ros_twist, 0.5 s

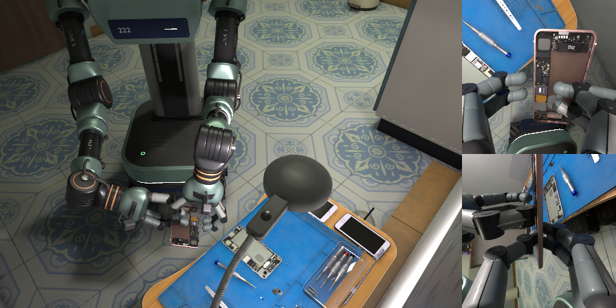R 611 102 504, 4 91 -41, 25 -41 -88, 0, tips 0 -5 143, 12 8 146, -12 7 145. L 644 141 502, 25 -23 -94, 1 -97 24, 32, tips 0 27 130, 12 -22 131, -12 -22 131. Camera 1089 231 1211, -70 0 -72, 2 100 -2

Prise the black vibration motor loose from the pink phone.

right_twist: {linear: {x: 0.000, y: 0.000, z: 0.000}, angular: {x: 0.00, y: 0.00, z: 0.00}}
right_gripper: {position: 0.000}
right_thumb: {thumb_x: 0.000, thumb_y: 0.000, thumb_z: 0.000}
right_index: {index_x: 0.000, index_y: 0.000, index_z: 0.000}
right_middle: {middle_x: 0.000, middle_y: 0.000, middle_z: 0.000}
left_twist: {linear: {x: -0.005, y: 0.009, z: 0.018}, angular: {x: 0.00, y: 0.00, z: 0.00}}
left_gripper: {position: 0.028}
left_thumb: {thumb_x: 0.000, thumb_y: -0.006, thumb_z: -0.002}
left_index: {index_x: 0.000, index_y: 0.000, index_z: 0.000}
left_middle: {middle_x: 0.000, middle_y: 0.000, middle_z: 0.000}
